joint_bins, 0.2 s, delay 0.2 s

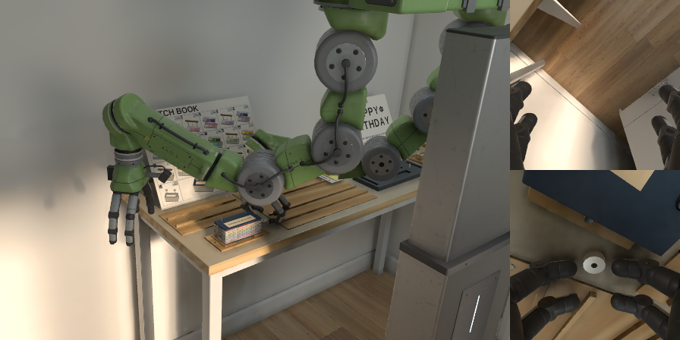R joints -44 18 8 71 123 123 148, 448 72 2, 13 -21 -97, 85 52 0, 29, tips 18 -23 131, 18 23 131, -18 23 130, -18 -23 130. L joints 46 -1 47 71 107 162 17, 381 510 144, 0 0 -100, -72 69 0, 126, tips 18 72 147, 18 -72 147, -18 -71 147, -18 71 147. Torso joints 763. Base. Camera -585 902 711, 73 -56 -39, -59 -81 4

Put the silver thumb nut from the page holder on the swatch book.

128 128 128 128 128 128 128 39 128 130 128 128 126 128 128 126 128 128 130 128 128 128 128 128 128 128 128 255 128 128 128 128 128 128 128 128 128 128 128 128 128 128 128 128
